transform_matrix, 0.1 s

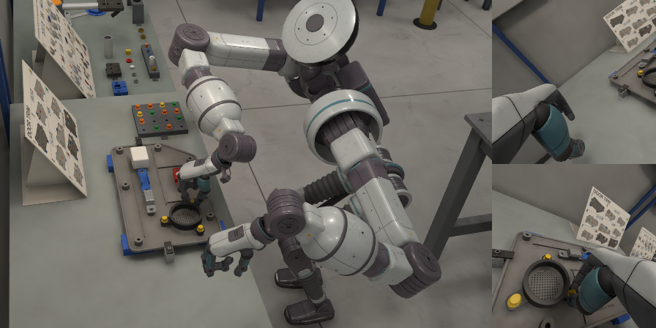R 560 276 69, 1 1 -100, 91 -42 0, 0, tips 21 44 153, 24 72 154, 9 55 79. L 517 664 195, 1 -1 -100, -100 2 -1, 29, tips 22 -24 153, 22 -93 155, 9 -54 92. Base. Camera 717 1616 1348, -17 -75 -64, -98 14 10
right matrix: 0.418 0.908 0.006 0.560 0.908 -0.418 0.007 0.276 0.009 0.002 -1.000 0.069; gripper: 0.000; thumb: 0.021 0.044 0.153; index: 0.024 0.072 0.154; middle: 0.009 0.055 0.079
left matrix: -0.024 -1.000 0.011 0.517 -1.000 0.024 -0.011 0.664 0.010 -0.011 -1.000 0.195; gripper: 0.029; thumb: 0.022 -0.024 0.153; index: 0.022 -0.093 0.155; middle: 0.009 -0.054 0.092
base: 0.000 0.000 0.000

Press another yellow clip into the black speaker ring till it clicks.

right matrix: 0.418 0.908 -0.007 0.558 0.908 -0.418 0.007 0.276 0.004 -0.009 -1.000 0.070; thumb: 0.023 0.067 0.145; index: 0.028 0.049 0.145
left matrix: -0.024 -1.000 0.009 0.518 -1.000 0.024 -0.012 0.665 0.011 -0.010 -1.000 0.194; thumb: 0.021 -0.024 0.153; index: 0.022 -0.092 0.154; middle: 0.009 -0.054 0.093
